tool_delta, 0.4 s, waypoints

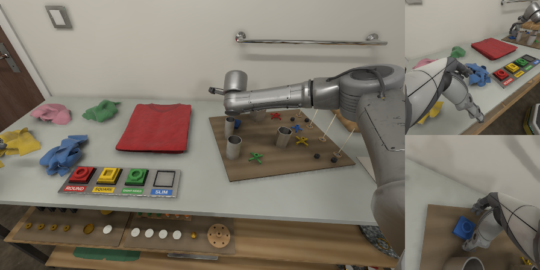R 143 476 698, 1 100 2, 42 -2 91, 83, tips 10 1 134, 26 100 135, 7 100 136, -11 44 71. L -623 386 353, 48 87 -14, -30 0 -96, 104, tips 9 10 133, 25 -112 135, 7 -113 135, -11 -113 131. Base. Head -15 40. Camera 533, 0 64 77, 100 0 0

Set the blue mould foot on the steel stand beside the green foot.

R500500527500500499470t503516500i500483500m500483500r500500500 L500500500 B500500500
